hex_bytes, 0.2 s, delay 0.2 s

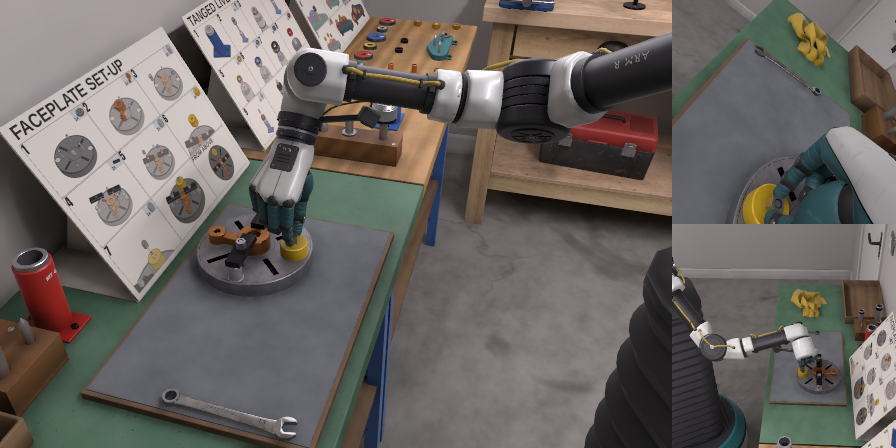R -65 557 748, 0 100 0, -38 0 -92, 3, tips 15 34 124, 16 59 126, 7 44 73, -10 41 65, -21 39 58. Base. Camera 633, 0 58 81, 100 0 0

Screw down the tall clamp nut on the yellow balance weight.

8087FF7FE7F780AB92FEC8008008008008008008008007F18008007F07FB8017F1800800800
